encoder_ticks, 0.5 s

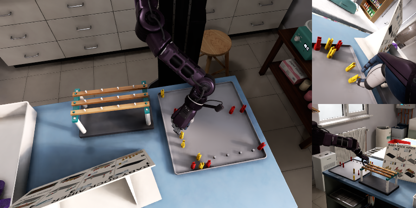R joints 69 -5 -106 50 43 -78 113, 583 28 68, 3 -3 -100, 76 -65 4, 10, tips 13 23 104, 13 56 105, 5 37 63, -8 34 56, -18 33 50. Torso joints 816. Base. Camera 940 -15 809, -53 -8 -84, -10 99 -3
2834,1985,840,2616,2533,1157,3333,10,13,23,104,13,56,105,5,37,63,-8,34,56,-18,33,50,816,0,0,2048

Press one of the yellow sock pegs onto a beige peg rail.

2766,1954,895,2518,2454,1190,3301,0,13,31,104,13,46,105,5,37,62,-8,34,56,-18,33,50,816,0,0,2048
